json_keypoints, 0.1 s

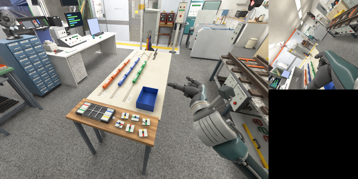R 524 -186 452, 83 56 -1, 56 -82 -9, 72, tips 15 -12 123, 15 106 124, 6 43 74, -10 40 66, -21 39 60. Base. Head 2 39. Camera 138 -4 711, 78 3 -62, 3 -100 0
{"arm": {"points": [424.6, -253.2, 452.3, 498.1, -147.9, 455.5, 549.5, -223.6, 447.7], "thumb": [15.1, -12.3, 123.0], "index": [15.3, 105.5, 123.8], "middle": [6.0, 43.5, 74.2], "ring": [-9.8, 39.8, 66.1], "little": [-21.4, 38.5, 60.2]}, "base": [0.0, 0.0, 0.000], "head": [0.031, 0.673]}

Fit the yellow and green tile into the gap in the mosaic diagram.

{"arm": {"points": [423.9, -253.0, 452.7, 497.6, -147.8, 455.9, 548.8, -223.4, 448.1], "thumb": [14.9, -12.0, 123.1], "index": [15.4, 105.7, 124.1], "middle": [5.9, 43.2, 74.6], "ring": [-9.8, 40.0, 66.0], "little": [-21.4, 38.5, 60.9]}, "base": [22.5, 43.6, -0.055]}
